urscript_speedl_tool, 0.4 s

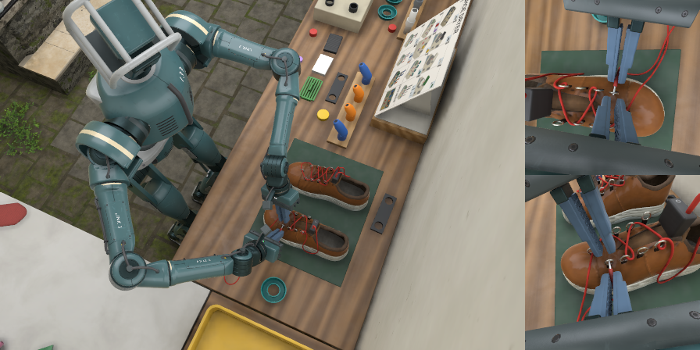R 22 1320 416, 51 63 59, 84 -22 -49, 5. L 40 1299 461, 13 90 -42, -79 35 50, 8. Base. Camera 1392, -2 90 43, 100 2 0

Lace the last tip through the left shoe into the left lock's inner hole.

speedl(in_tool([0.025, -0.001, 0.014, 0.00, 0.00, 0.00]), a=5) # right
rq_move(254) # right
speedl(in_tool([-0.002, -0.004, 0.021, -0.26, 0.00, -0.17]), a=5) # left
rq_move(234) # left
set_base([0.000, 0.000, 0.000])
